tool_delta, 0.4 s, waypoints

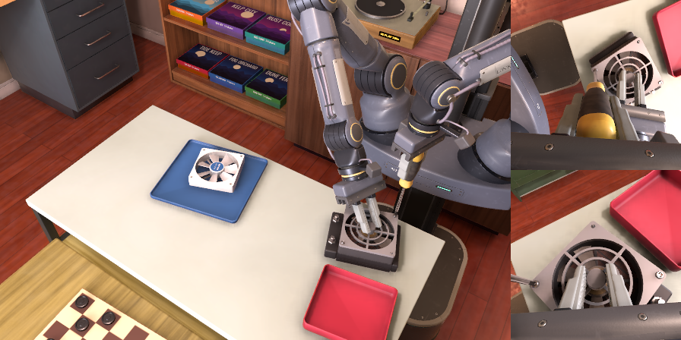R 270 881 681, 32 77 -56, -87 0 -50, 24. L 335 736 721, 0 100 0, -81 0 -59, 31. Base. Camera 963, 0 72 70, 100 0 0

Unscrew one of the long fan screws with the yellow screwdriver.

R499499501500500500486 L500498500500499603486 B500500500
